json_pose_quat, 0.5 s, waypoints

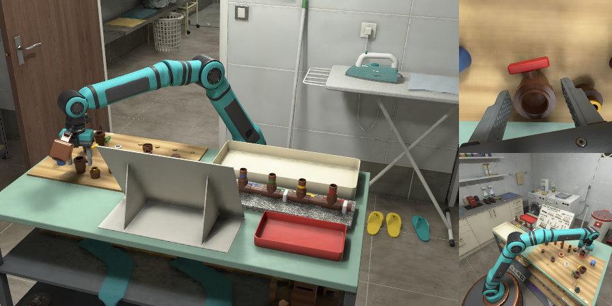R 909 -110 911, 0 0 -100, -70 71 0, 61. Base. Camera 1664 1472 1811, -61 -65 -46, -73 68 2
{"arm": {"position": [0.909, -0.110, 0.911], "rotation": [0.000, -0.381, 0.925, 0.001], "gripper": 0.061}, "base": [0.000, 0.000, 0.000]}

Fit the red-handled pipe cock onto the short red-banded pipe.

{"arm": {"position": [0.909, -0.111, 0.909], "rotation": [0.000, -0.385, 0.923, 0.001], "gripper": 0.033}}
